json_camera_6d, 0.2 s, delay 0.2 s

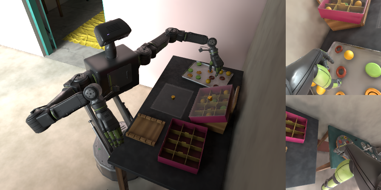R -131 177 999, 2 72 69, 61 54 -58, 96, tips 15 -12 123, 21 106 124, 4 106 125, -13 107 122, -28 104 102. L 520 -163 1610, 1 73 68, -39 -62 68, 34, tips 15 -13 125, 15 -80 125, 6 -44 74, -10 -40 66, -21 -39 60. Base. Camera 1053, -2 -72 -69
{"right": {"position": [-0.131, 0.177, 0.999], "rotation": [0.789, -0.433, 0.435, 0.614, 0.539, -0.577], "gripper": 0.096, "thumb": [0.015, -0.012, 0.123], "index": [0.021, 0.106, 0.124], "middle": [0.004, 0.106, 0.125], "ring": [-0.013, 0.107, 0.122], "little": [-0.028, 0.104, 0.102]}, "left": {"position": [0.520, -0.163, 1.610], "rotation": [-0.919, 0.277, -0.279, -0.393, -0.624, 0.675], "gripper": 0.034, "thumb": [0.015, -0.013, 0.125], "index": [0.015, -0.080, 0.125], "middle": [0.006, -0.044, 0.074], "ring": [-0.010, -0.040, 0.066], "little": [-0.021, -0.039, 0.060]}, "base": [0.000, 0.000, 0.000]}

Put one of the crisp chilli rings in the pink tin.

{"right": {"position": [-0.131, 0.177, 0.999], "rotation": [0.789, -0.434, 0.434, 0.614, 0.540, -0.576], "gripper": 0.096, "thumb": [0.015, -0.012, 0.123], "index": [0.021, 0.106, 0.124], "middle": [0.004, 0.106, 0.125], "ring": [-0.013, 0.107, 0.122], "little": [-0.028, 0.104, 0.102]}, "left": {"position": [0.519, -0.153, 1.619], "rotation": [-0.919, 0.278, -0.279, -0.394, -0.624, 0.675], "gripper": 0.033, "thumb": [0.015, -0.013, 0.125], "index": [0.015, -0.080, 0.126], "middle": [0.006, -0.043, 0.074], "ring": [-0.010, -0.040, 0.066], "little": [-0.021, -0.039, 0.060]}, "base": [0.000, 0.000, 0.000]}
